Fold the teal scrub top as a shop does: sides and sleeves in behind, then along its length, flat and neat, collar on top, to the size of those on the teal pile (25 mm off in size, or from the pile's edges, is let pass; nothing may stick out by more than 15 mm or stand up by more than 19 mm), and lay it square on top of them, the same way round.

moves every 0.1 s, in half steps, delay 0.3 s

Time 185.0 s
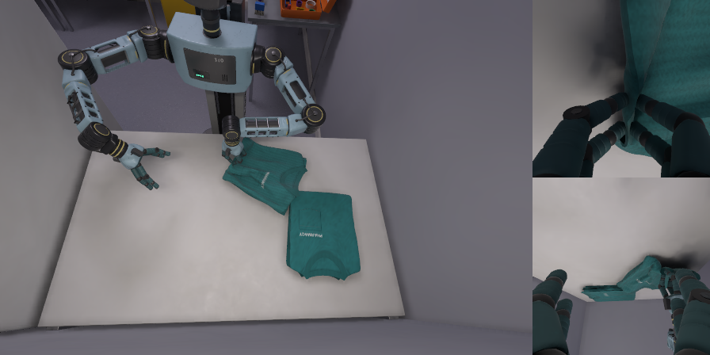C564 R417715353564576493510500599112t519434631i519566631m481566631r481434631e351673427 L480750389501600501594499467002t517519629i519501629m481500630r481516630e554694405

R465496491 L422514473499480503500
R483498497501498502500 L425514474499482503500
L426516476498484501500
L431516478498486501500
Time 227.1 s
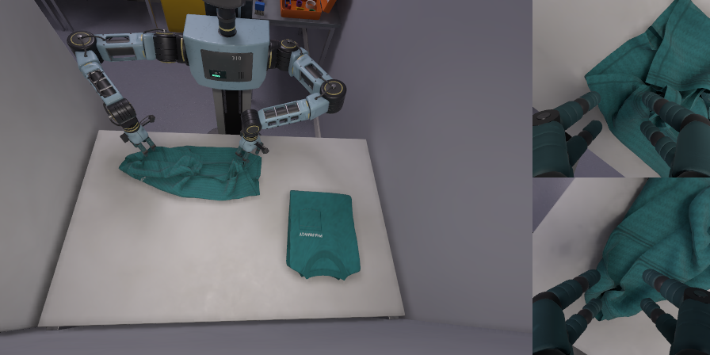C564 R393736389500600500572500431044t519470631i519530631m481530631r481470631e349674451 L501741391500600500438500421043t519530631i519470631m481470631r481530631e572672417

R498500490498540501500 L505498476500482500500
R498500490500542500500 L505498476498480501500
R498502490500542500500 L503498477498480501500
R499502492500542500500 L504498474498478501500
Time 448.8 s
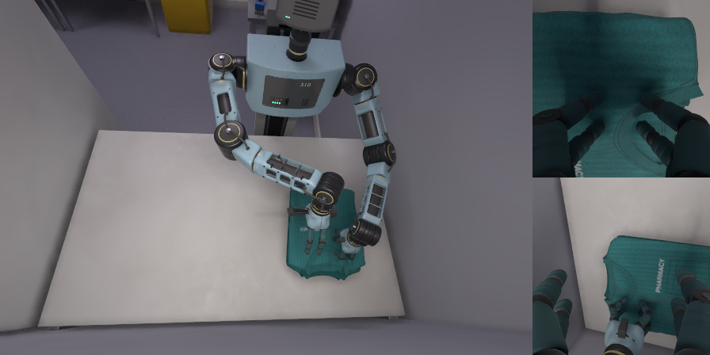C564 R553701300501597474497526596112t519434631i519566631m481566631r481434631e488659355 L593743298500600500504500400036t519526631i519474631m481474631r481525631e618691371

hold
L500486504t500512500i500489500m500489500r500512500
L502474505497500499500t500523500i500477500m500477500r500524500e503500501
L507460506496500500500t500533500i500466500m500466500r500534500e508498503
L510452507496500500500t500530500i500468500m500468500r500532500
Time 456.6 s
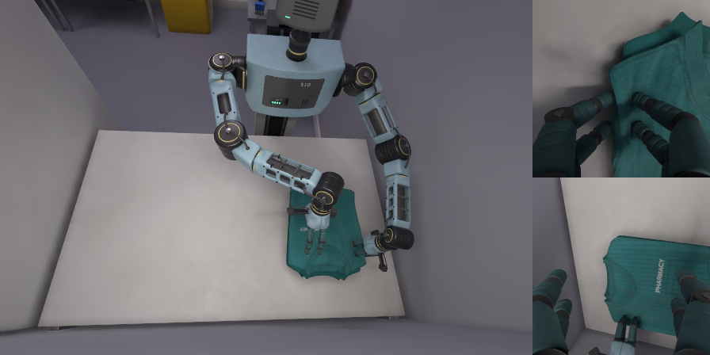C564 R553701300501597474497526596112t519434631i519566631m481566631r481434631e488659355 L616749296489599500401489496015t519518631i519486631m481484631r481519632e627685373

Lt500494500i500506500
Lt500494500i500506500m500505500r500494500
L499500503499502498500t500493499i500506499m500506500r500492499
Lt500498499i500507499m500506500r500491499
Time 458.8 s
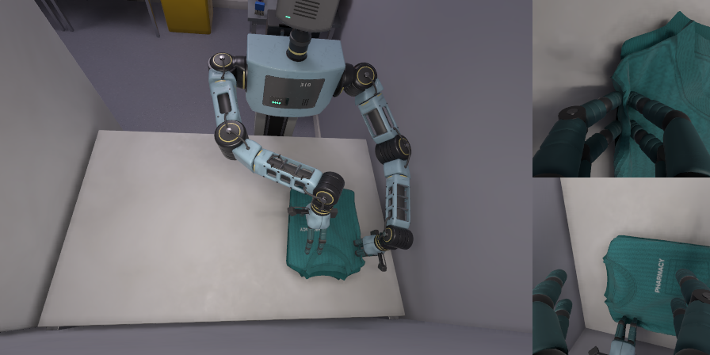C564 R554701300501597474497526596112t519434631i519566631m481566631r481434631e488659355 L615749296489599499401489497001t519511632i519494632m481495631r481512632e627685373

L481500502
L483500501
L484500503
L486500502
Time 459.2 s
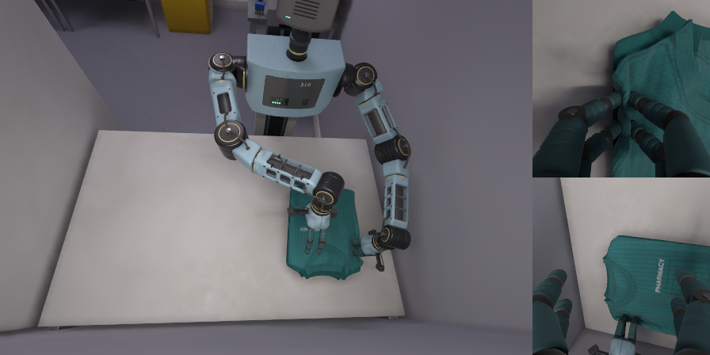C564 R553701300501597474497526596112t519434631i519566631m481566631r481434631e488659355 L613748296489599500401489497001t519511632i519494632m481495631r481512632e627685372

hold
hold
hold
hold
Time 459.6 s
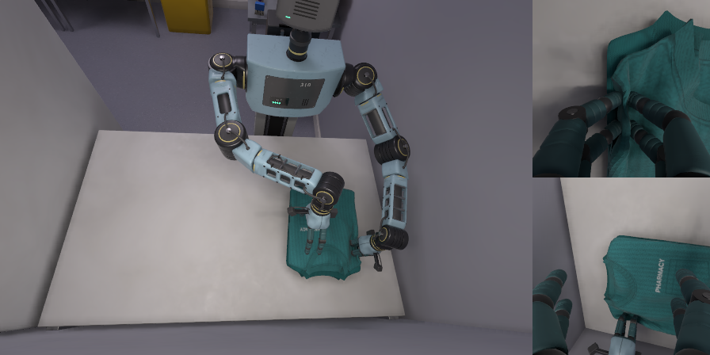C564 R553701300501597474497526596112t519434631i519566631m481566631r481434631e488659355 L611749296489599500401489497001t519511632i519494632m481495631r481512632e626685372

L496498502t500472483i500537471m500535472r500460471
L499498503t500488493i500517488m500515489r500479488
L503496503t500508499i500489498m500488499r500505498
L508494503t500516499i500478499m500478500r500516499
L512492503t500518500i500476500m500476500r500519499
L512490503t500516500i500482500m500482500r500519499
L512488503t500505500i500493500m500493500r500509500
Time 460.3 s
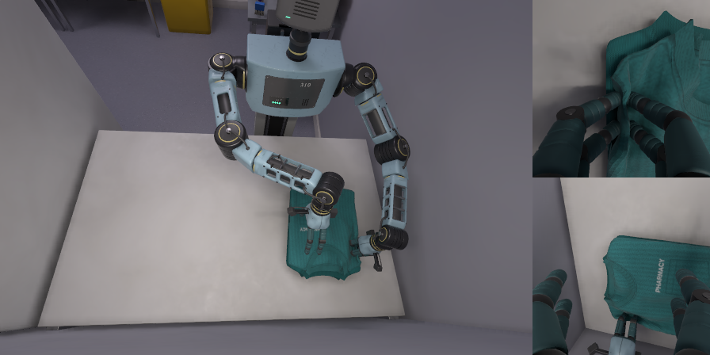C564 R553701300501597474497526596112t519434631i519566631m481566631r481434631e488659355 L611748296489599500401489497005t519513630i519492630m481491630r481512631e627685372

L512484503t500500501i500499500m500499500r500502500
L511478504t500496500i500506500m500506500r500494500
L508472503t500491498i500515497m500515497r500484497
L505460502t500485496i500524493m500524493r500475493
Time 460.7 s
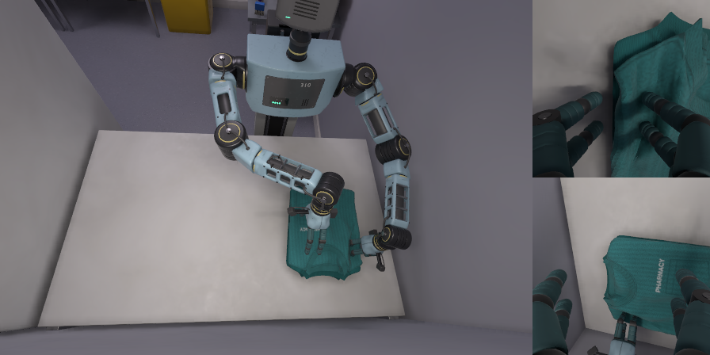C564 R553701300501597474497526596112t519434631i519566631m481566631r481434631e488659355 L614747296489599500401489497042t519530631i519472631m481471631r481530630e628685373

L501448502t500501501i500496501m500497501r500502501
L499446503500496500500t500506502m500490502
L497452503500492500500
L497468503500492500500
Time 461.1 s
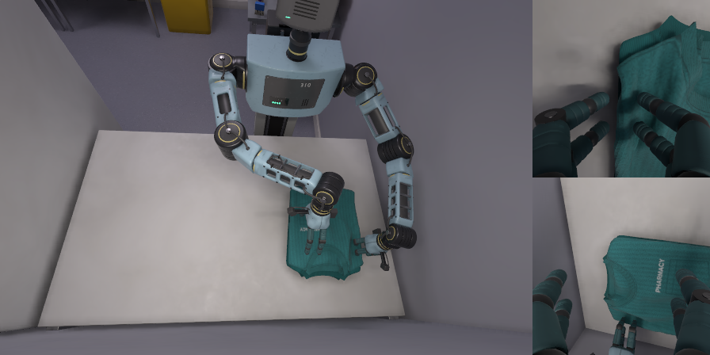C564 R553701300501597474497526596112t519434631i519566631m481566631r481434631e488659355 L615742296489599499401489497015t519519629i519487628m481487628r481514627e630683373

Li500497500
L497492503
Lr500501500
hold
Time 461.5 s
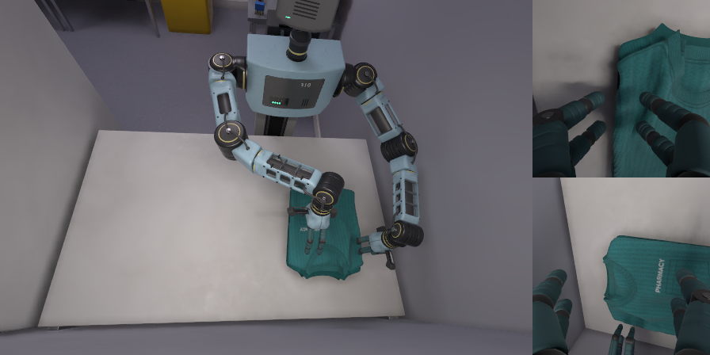C564 R553701300501597474497526596112t519434631i519566631m481566631r481434631e488659355 L615736296489599499401489493038t519527631i519473631m481474631r481526631e631681373

hold
L497488503500490500500t500512500i500488500m500488500r500512500
L495476504500480500500t500524500i500476500m500476500r500524500
L495466504498472501500t500534500i500466500m500466500r500534500
L494462505498468501500t500527500i500471500m500471500r500529500
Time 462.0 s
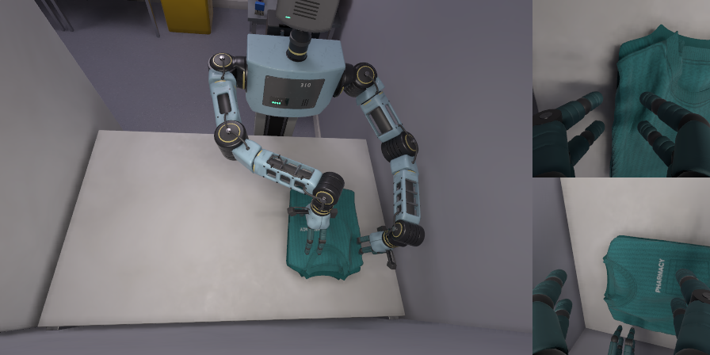C564 R553701300501597474497526596112t519434631i519566631m481566631r481434631e488659355 L615735296489599499401489493039t519527631i519473631m481473631r481527631e631681373

L494462505498466501500t500516499i500480499m500480499r500520499e503500501
L492462506501464502500t500507499
L492462506501462502500
L493462508500462500500m500498500
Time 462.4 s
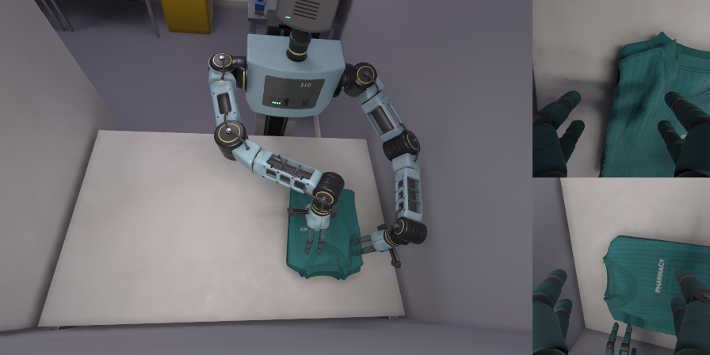C564 R553701300501597474497526596112t519434631i519566631m481566631r481434631e488659355 L615730296489599497403489478105t519561632i519441632m481441632r481559632e633680374

L493462508498460501500r500501500
L491462509498460501500
L491464509498458501500
L489464509498458501500
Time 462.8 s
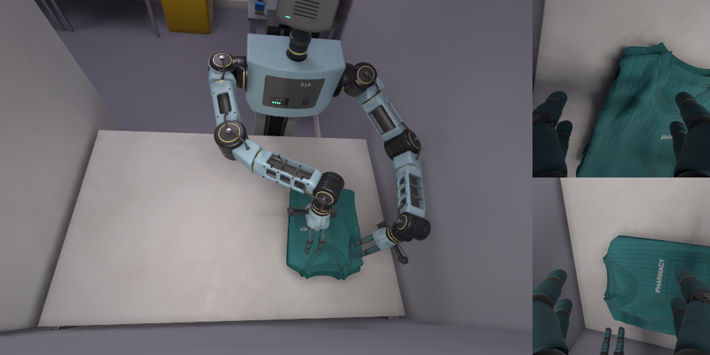C564 R553701300501597474497526596112t519434631i519566631m481566631r481434631e488659355 L614724297490599494410488458112t519566631i519434631m481434631r481566631e634679375

L490468511499458503500
L490470511501458502500
L490472511501458502500
L488472512498458501500
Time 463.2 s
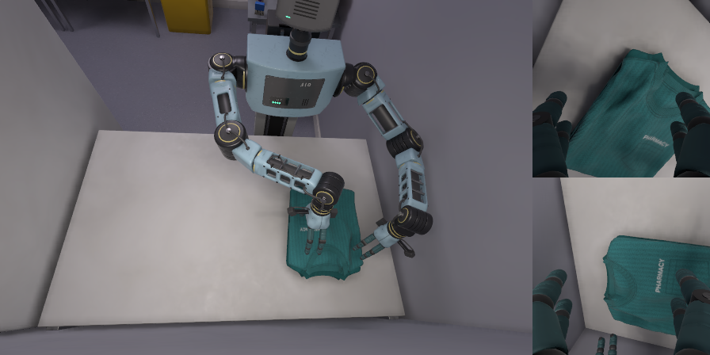C564 R553701300501597474497526596112t519434631i519566631m481566631r481434631e488659355 L613719298491599491423487438112t519566631i519434631m481434631r481566631e636679376

L489476514498458501500
L487478515498458501500
L489480514500458500500
L489482514501460502500
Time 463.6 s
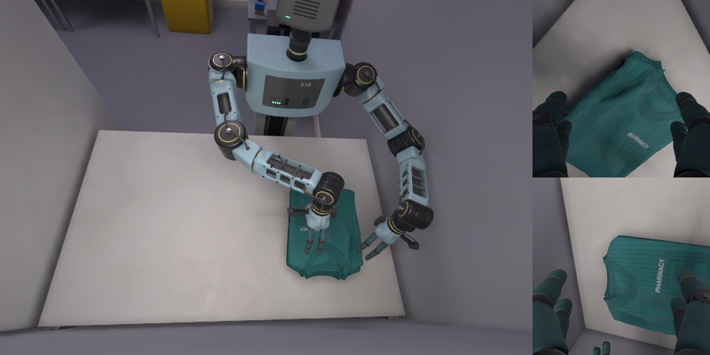C564 R553701300501597474497526596112t519434631i519566631m481566631r481434631e488659355 L611714299492599488440486421112t519566631i519434631m481434631r481566631e637679377

L489484514501460502500
L488486516498462501500
L488490516498464501500
L488492516498466501500
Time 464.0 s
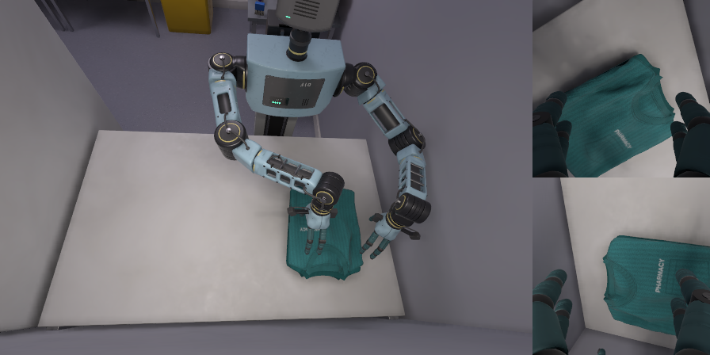C564 R553701300501597474497526596112t519434631i519566631m481566631r481434631e488659355 L610711301495599487460486410112t519566631i519434631m481434631r481566631e638679378

L489492514501468502500
L489492514500468500500
L489494514500470500500
L490496513500472500500
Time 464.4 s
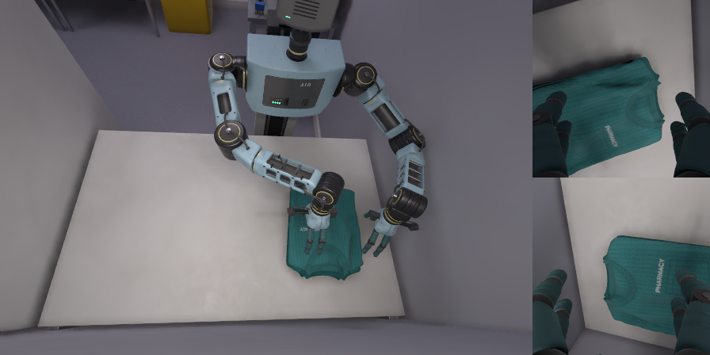C564 R553701300501597474497526596112t519434631i519566631m481566631r481434631e488659355 L608710303497599485479484403112t519566631i519434631m481434631r481566631e638679379

L490496511498476501500
L491498510498480501500
L493498508500486500500
hold
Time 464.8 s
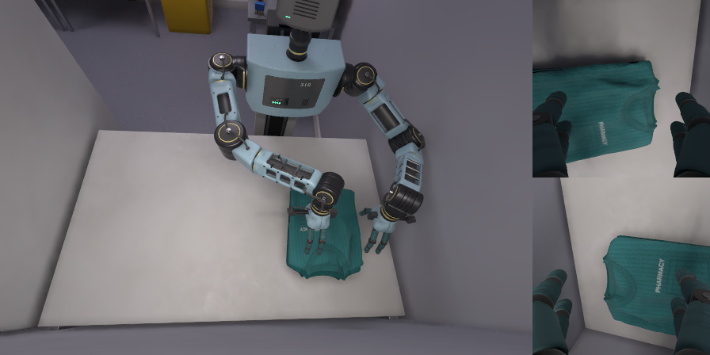C564 R553701300501597474497526596112t519434631i519566631m481566631r481434631e488659355 L607709305500599484496484401112t519566631i519434631m481434631r481566631e638680379

hold
hold
hold
L498508496502500504500t500488500i500512500m500512500r500488500
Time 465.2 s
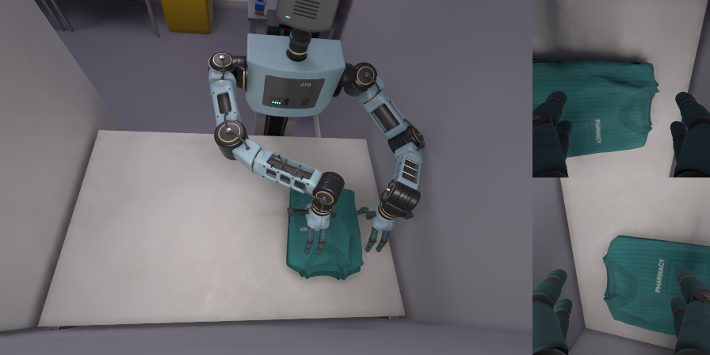C564 R553701300501597474497526596112t519434631i519566631m481566631r481434631e488659355 L606709306501599484503484401112t519566631i519434631m481434631r481566631e638680379

L499520487503500507500
L497532479506502513500t500489500i500512500m500511500r500489500
L498538475507502515500t500489499i500511499m500510499r500490499
L497544473507502516500t500489500i500511500m500511500r500489500
L497550473506500519500t500488500i500512500m500511500r500489500
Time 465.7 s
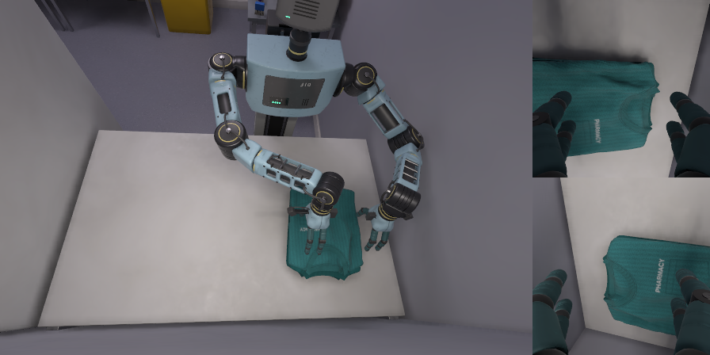C564 R553701300501597474497526596112t519434631i519566631m481566631r481434631e488659355 L606711305498599486504486401095t519555631i519444631m481443632r481557632e637681378

L498554475506500519500t500488500i500512500m500512500r500488500
L498558475507502521500t500488500i500512500m500511500r500489500
L499560478509502520500t500488500i500512500m500511500r500489500
L497560484509502520500t500488500i500512500m500512500r500488500
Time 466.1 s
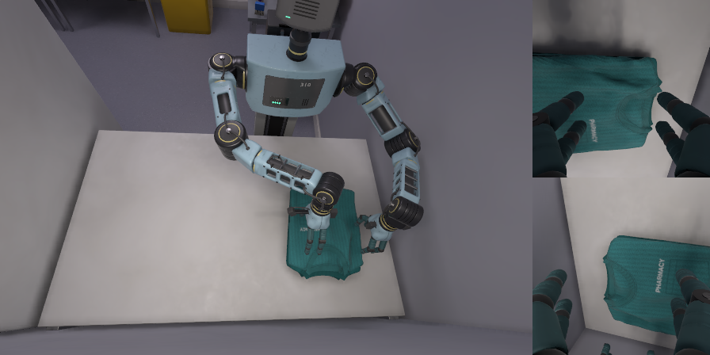C564 R553701300501597474497526596112t519434631i519566631m481566631r481434631e488659355 L606719300488599490504491401071t519543631i519456631m481455631r481546631e634683376

L499560487509500520500t500490500i500512500m500512500r500488500
L498558495506500519500t500495500i500505500m500511500r500489500
L499554498504500514500t500497500i500505500m500505500r500495500
L498550501m500502499r500498499
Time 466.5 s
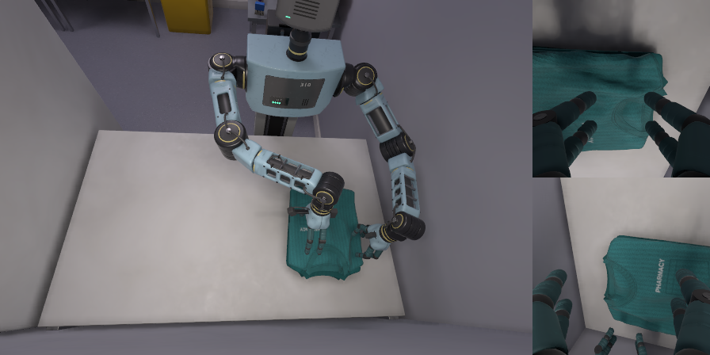C564 R553701300501597474497526596112t519434631i519566631m481566631r481434631e488659355 L605729296476597496504497400043t519528631i519469631m481467631r481533631e629684374

L498546501t500494499i500508498m500506498r500494498
L497540503500500500500t500499500i500501500m500501500r500499500
L499530503500500500500t500497499i500505499m500506499r500494499
L499522503t500502501i500499501m500500501r500500501
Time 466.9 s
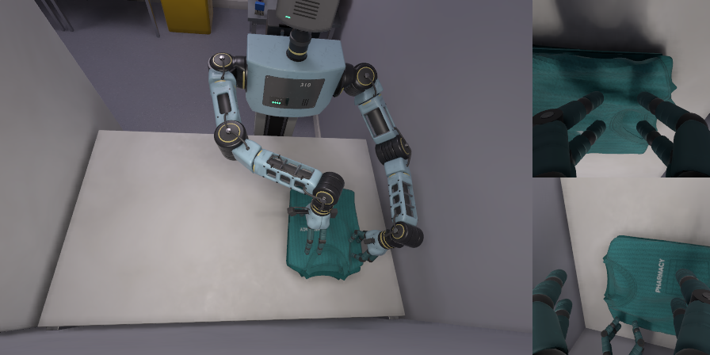C564 R553701300501597474497526596112t519434631i519566631m481566631r481434631e488659355 L605738295469595499504500400033t519524631i519475631m481474631r481526631e627686373

L499518503t500502500
L497518503
L497516503t500501500i500499500
L497516503
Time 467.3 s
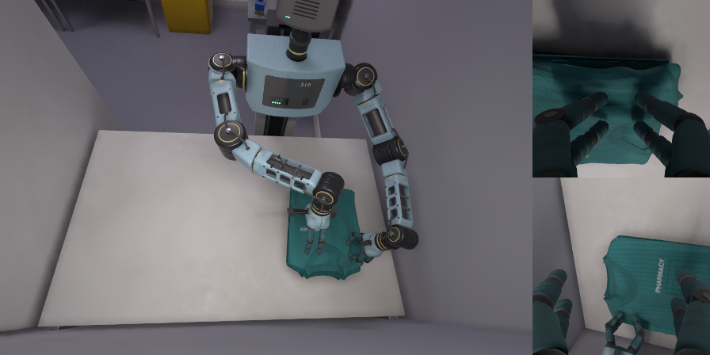C564 R553701300501597474497526596112t519434631i519566631m481566631r481434631e488659355 L605743295469595499503500400028t519522631i519478631m481478631r481522631e625688373

L497516503
L497514503
L499510503
L499506503499500498500
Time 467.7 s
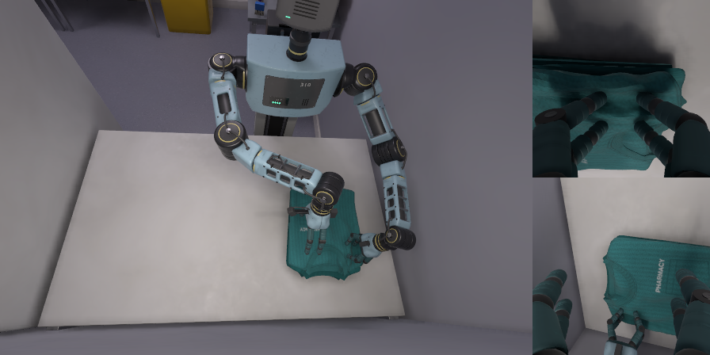C564 R553701300501597474497526596112t519434631i519566631m481566631r481434631e488659355 L605746295469595499503500400030t519524631i519477631m481477631r481523631e625688373

L497504503500500491500
L496504502500500485500m500499500
L495506502500500480500
L495506502500500476500
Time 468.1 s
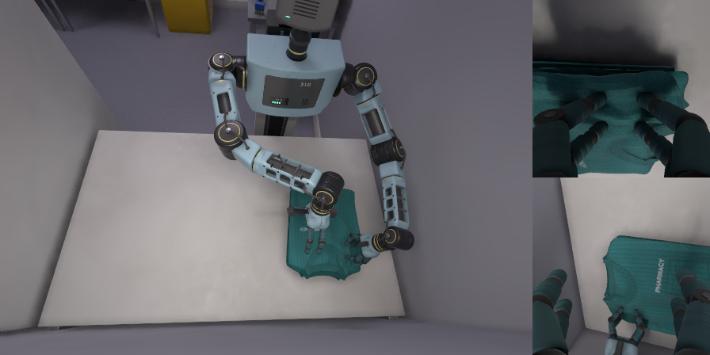C564 R553701300501597474497526596112t519434631i519566631m481566631r481434631e488659355 L605747295469595499503500400030t519524631i519477631m481477631r481523631e624688373

L495506502502500475500
L495508502501500473500m500499500
L496508502501500473500
L497506503500500476500i500499501
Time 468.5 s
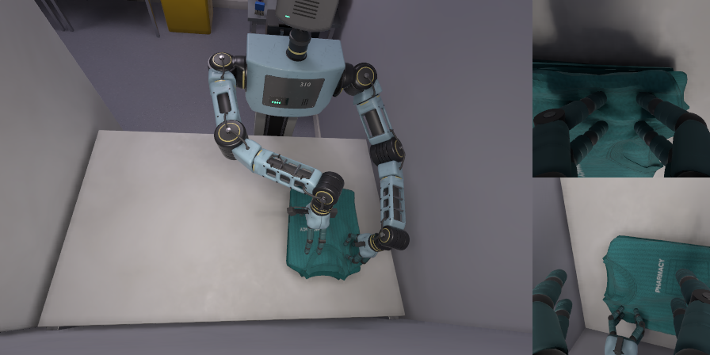C564 R553701300501597474497526596112t519434631i519566631m481566631r481434631e488659355 L605748295480598499503500400030t519523631i519477631m481477631r481523631e623688372

L499506503501500482500
Lr500501500
hold
Lm500498501
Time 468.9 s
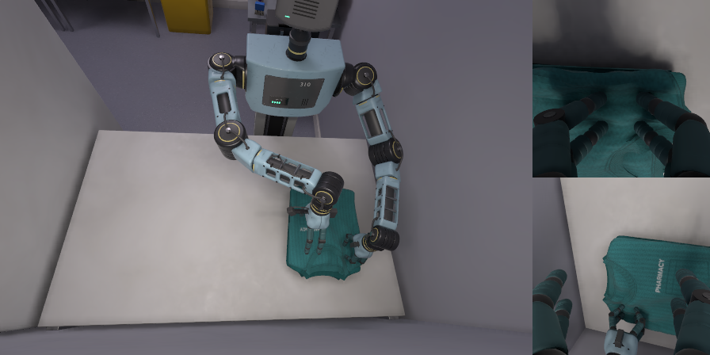C564 R553701300501597474497526596112t519434631i519566631m481566631r481434631e488659355 L604748295493600500503500400030t519523631i519477631m481477631r481523631e622688371

hold
hold
hold
L502502504500500509500r500502500e498508505
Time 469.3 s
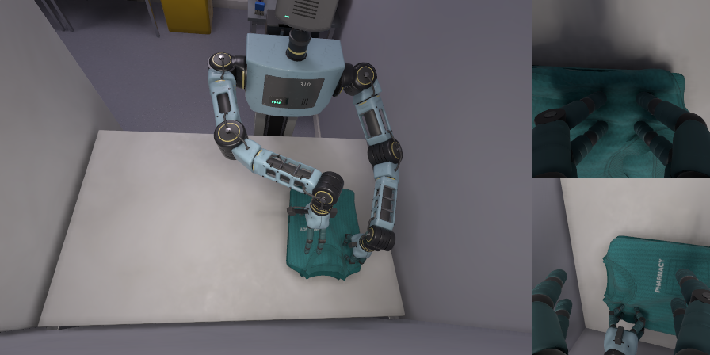C564 R553701300501597474497526596112t519434631i519566631m481566631r481434631e488659355 L604748295496600500503500400031t519523631i519477631m481477631r481523631e621687370

L503500503498500521500
L506500504498500529500
L506498504499500533500
L506494504500500529500m500499500
L503488503500500524500r500500501
L502480504498500516500r500499500
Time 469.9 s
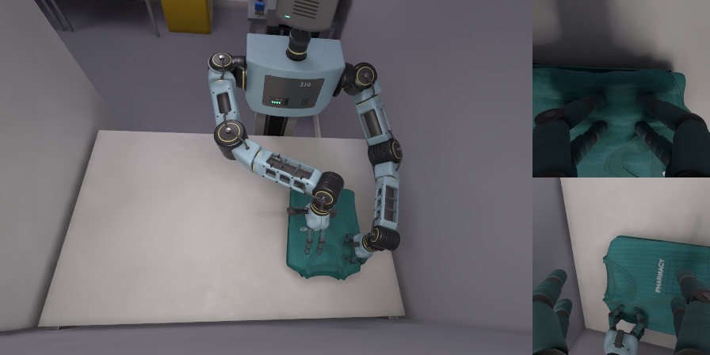C564 R553701300501597474497526596112t519434631i519566631m481566631r481434631e488659355 L605748295485599499503500400030t519523631i519477631m481476631r481524631e623689372

L500470504m500501500r500499500
L497458503499500503500
L497452503499500498500
L497462503i500501500
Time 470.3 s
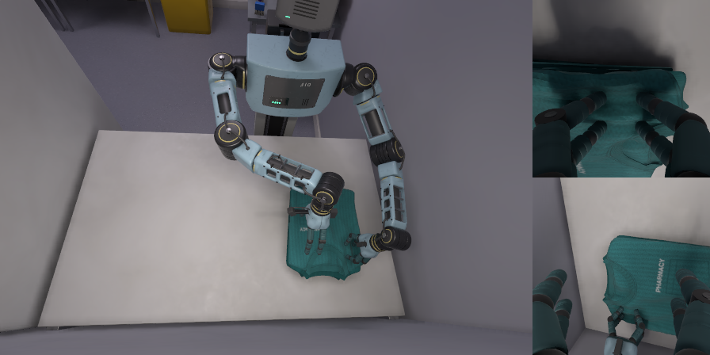C564 R553701300501597474497526596112t519434631i519566631m481566631r481434631e488659355 L605746295473596499503500400031t519523631i519476632m481476631r481524631e624688373

L497478503501500497500
hold
hold
hold
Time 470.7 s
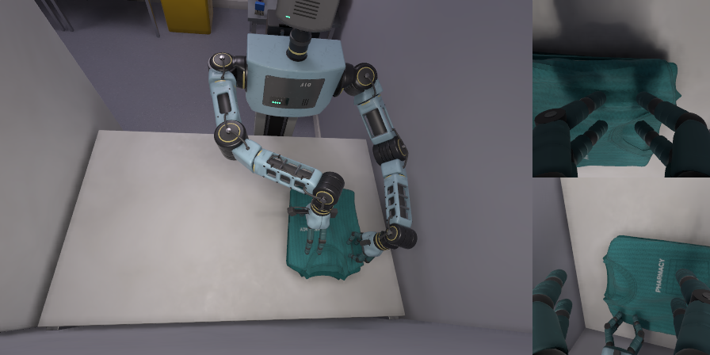C564 R553701300501597474497526596112t519434631i519566631m481566631r481434631e488659355 L605740295473596499503500400031t519523631i519476632m481477631r481524631e626687373

L498488505498500496500t500505500i500494500m500494500r500505500
L498478510496498495500t500517500i500482500m500482500r500517500
L498466516494498492500t500529500i500471500m500471500r500529500
L499460518493498490500t500536500i500463500m500463500r500537500
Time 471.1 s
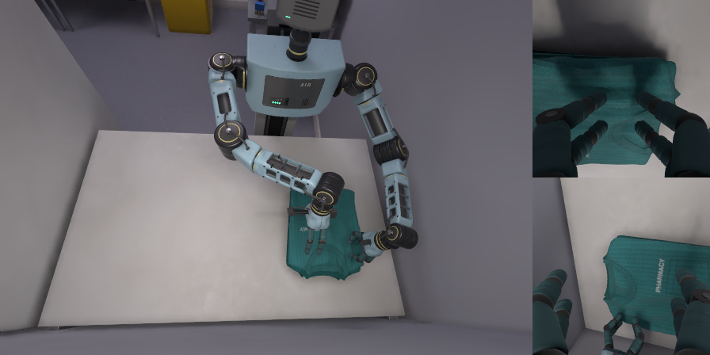C564 R553701300501597474497526596112t519434631i519566631m481566631r481434631e488659355 L605739295474597499503500400030t519523631i519477632m481477631r481524631e626687373

L498454521495500489500t500525500i500470499m500471499
L498450521494500487500t500516499r500519499
L499446522494500487500
L499444522492498486500
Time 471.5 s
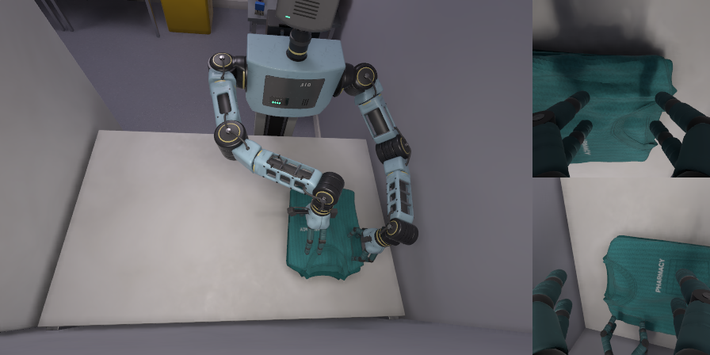C564 R553701300501597474497526596112t519434631i519566631m481566631r481434631e488659355 L605734297479598496504497400093t519556632i519447633m481447633r481553632e630686375

L500442524492498486500m500498500
L497442523492498486500
L497442523494500487500
L499444522494500487500
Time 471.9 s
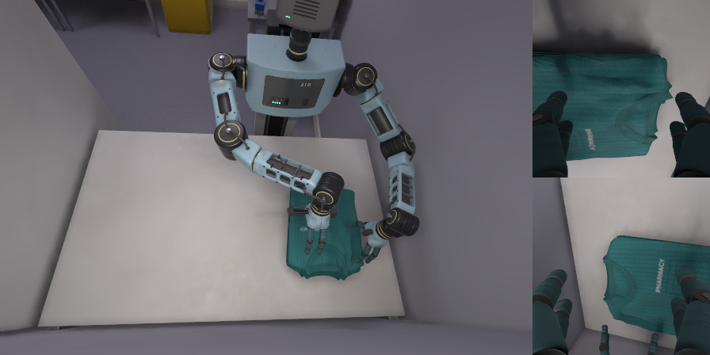C564 R553701300501597474497526596112t519434631i519566631m481566631r481434631e488659355 L606726300486599492504492400112t519566631i519434631m481435631r481566631e634685378

L498448521494500487500
L499452518494500487500
L499458518495500489500
L498464516496500491500
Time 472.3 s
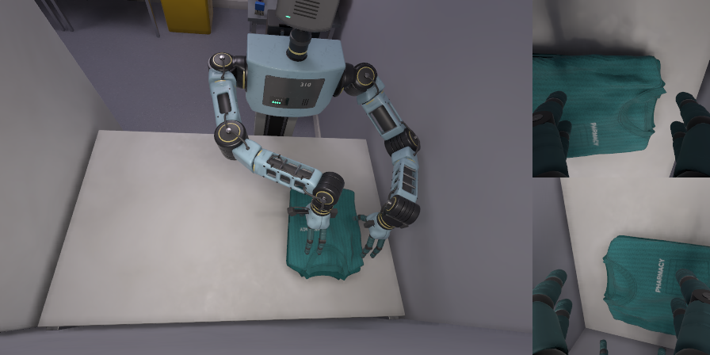C564 R553701300501597474497526596112t519434631i519566631m481566631r481434631e488659355 L606716303493599488504488401112t519566631i519434631m481434631r481566631e637682379

L499474512
hold
L497494503
hold
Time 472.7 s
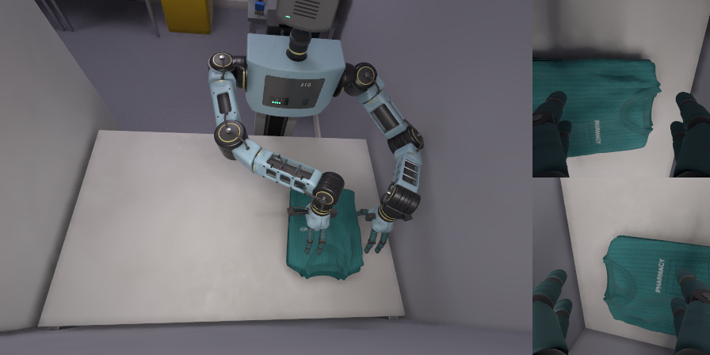C564 R553701300501597474497526596112t519434631i519566631m481566631r481434631e488659355 L606710306500599485503485401112t519566631i519434631m481434631r481566631e638680379

hold
B496500500
B484500500
B469500500
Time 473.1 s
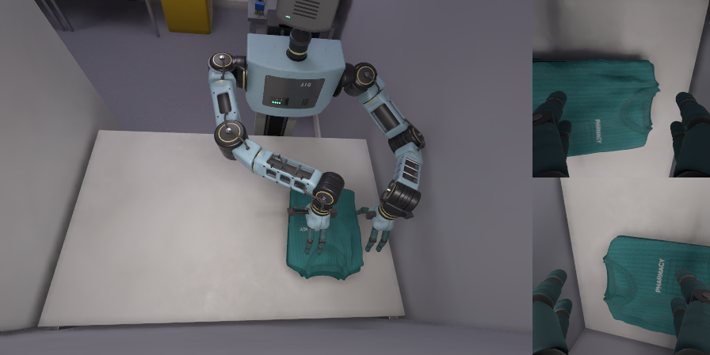C564 R553701300501597474497526596112t519434631i519566631m481566631r481434631e488659355 L606709306500599485503485401112t519566631i519434631m481434631r481566631e638680379

B456500500
B448500501
B447500501
B453500500
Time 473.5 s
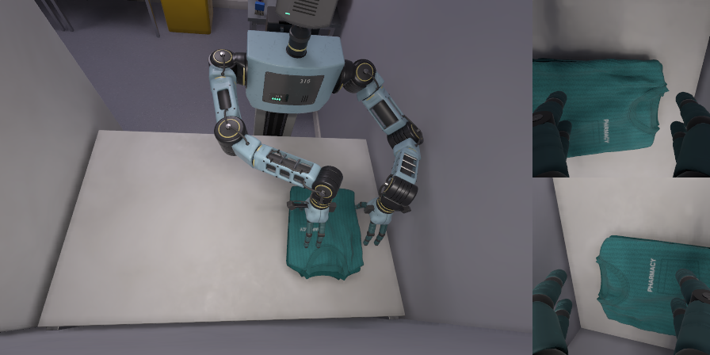C564 R553701311501597474497526597112t519434631i519566631m481566631r481434631e487659367 L606709317500599485503485401112t519566631i519434631m481434631r481566631e638680392

B464500500
B480500500
hold
hold
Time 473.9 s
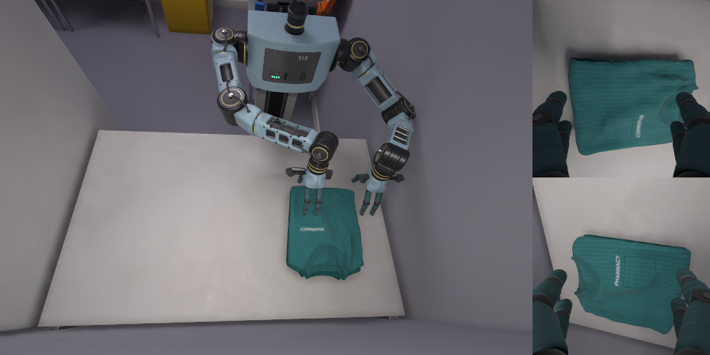C564 R552700334501596473496527596112t519434631i519566631m481566631r481434631e487659388 L605708340500599484503484401112t519566631i519434631m481434631r481566631e637680412

hold
hold
hold
hold
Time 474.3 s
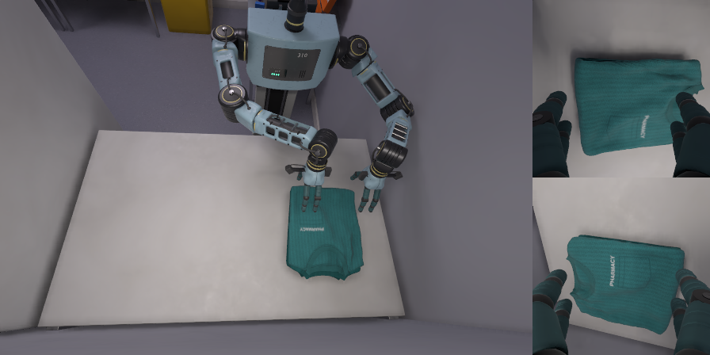C564 R552702333501597474497526597112t519434631i519566631m481566631r481434631e487659389 L605710339500599485503485401112t519566631i519434631m481434631r481566631e637680413

hold
hold
hold
hold
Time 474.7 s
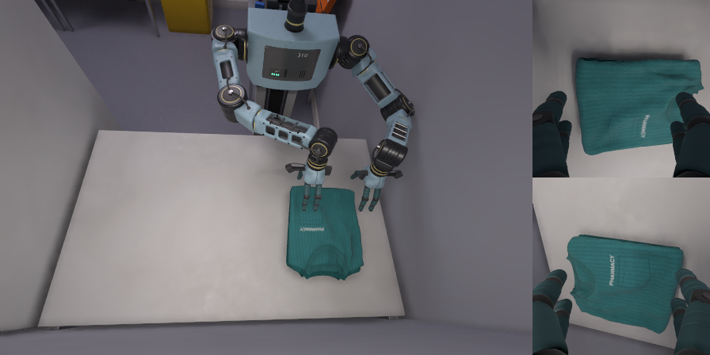C564 R552701335501596474496526596112t519434631i519566631m481566631r481434631e487659389 L605709341500599485503485401112t519566631i519434631m481434631r481566631e637680413

hold
R499510513502500499500t500504500i500494500m500495500r500505500 L500508509502500499500t500495500i500505500m500505500r500495500
R504524523506502499500t500513500i500487500m500488500r500512500 L502520514t500488500i500512500m500512500r500488500
R506538532509502500500r500512500 L503532521506502499500t500488500
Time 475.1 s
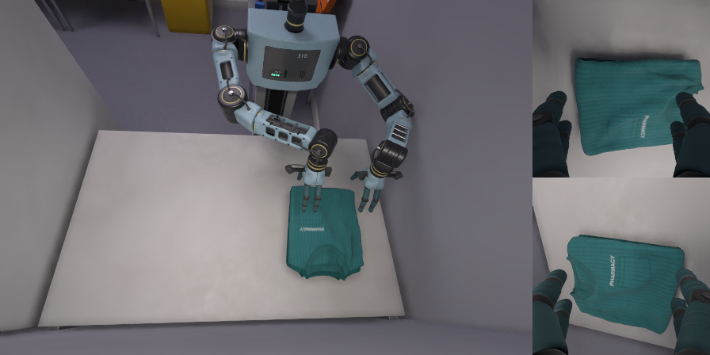C564 R552701334501597474496526596112t519434631i519566631m481566631r481434631e487659389 L605709340500599485503485401112t519566631i519434631m481434631r481566631e637680413

R508548538511504500500t500512500i500488500m500489500r500512500 L504538524506502499500t500489499i500511499m500511499r500489499
R510556542513504501500t500512500i500488500m500489500r500511500 L505546526509502500500t500489499i500510499m500510499r500490499
R511562543515504500500t500513500i500488500m500489500r500512500 L503550527509502500500t500488500i500511500m500511500r500489500
R510568542517504499500t500512500i500488500m500489500r500512500 L502554525509502500500t500487500i500512500m500512500r500488500
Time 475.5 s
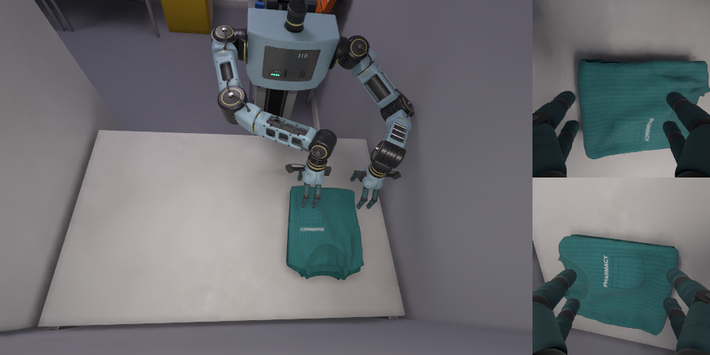C564 R553706338501597478498522597090t519447631i519553631m481555631r481446631e487662389 L606713343500599487503487401092t519553631i519445631m481445631r481555631e638682415

R508572538517504499500t500512500i500488500m500490500r500511500 L504558524509502500500t500487500i500512500m500512500r500488500
R507576534517504499500t500512500i500488500m500489500r500511500 L503560521511502500500t500488500i500512500m500512500r500488500
R505576531517504499500t500512500i500488500m500489500r500512500 L504562518511502500500t500488500i500512500m500512500r500488500
R503574527515504500500t500512500i500488500m500489500r500512500 L502560514511502500500t500488500i500512500m500512500r500488500
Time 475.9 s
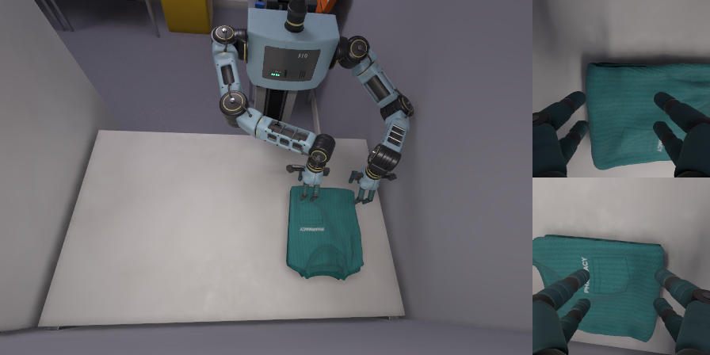C564 R555717345500599486500514599062t519462631i519540631m481543632r481459631e488668390 L607722347500600492501492400064t519538631i519458631m481458631r481542631e640684418

R502574523515504500500t500511500i500488500m500488500r500512500 L501558513508502499500t500488500i500512500m500512500r500488500
R499570518513504499500t500505500i500489500m500488500r500512500 L498556510506500499500t500495500i500512500m500512500r500488500
R499566513509502500500t500504500i500494500m500489500r500506500 L497550508t500495500i500505500m500505500r500495500
R497558508i500496500m500493500r500506500 L498544505t500498500i500506500m500505500r500495500
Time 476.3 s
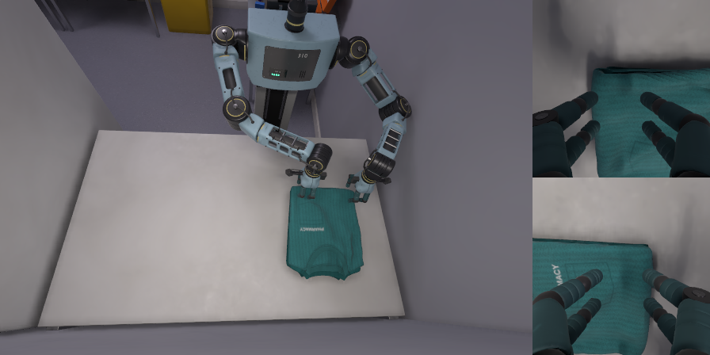C564 R556730349500600496502504600034t519476631i519527631m481531632r481471631e490674391 L607732349500600498500498400037t519524631i519471631m481471631r481529631e639687419

R497550508502500499500i500497499m500497499r500503499 L498540505t500497499i500504499m500504499r500496499
R498538505t500506498i500491497m500492497r500509497 L499532503t500493498i500512497m500512497r500488497
R497528503t500501500i500499500m500499500r500501500 L499524503t500498500i500504499m500504499r500496499
R496520502 L499518503t500495499i500509498m500509498r500492498
